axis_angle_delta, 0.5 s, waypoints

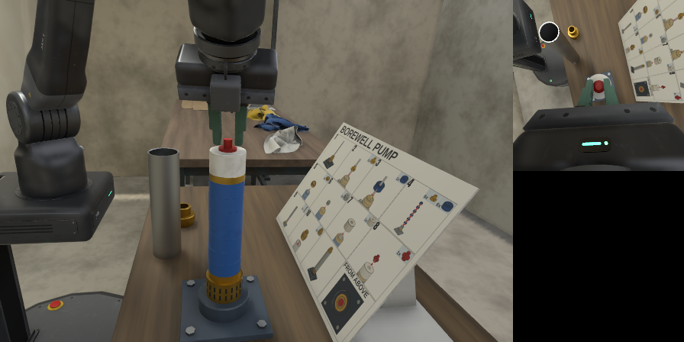R 451 -393 1022, 8 50 -86, 99 -15 0, 19. Base. Camera 406 -839 1129, 18 92 -33, 98 -17 6

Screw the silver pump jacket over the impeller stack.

position: -0.3 -0.8 1.9; rotation: -0.94 0.05 0.33 0.8; gripper: 2.5
base: 0.0 0.0 0.0
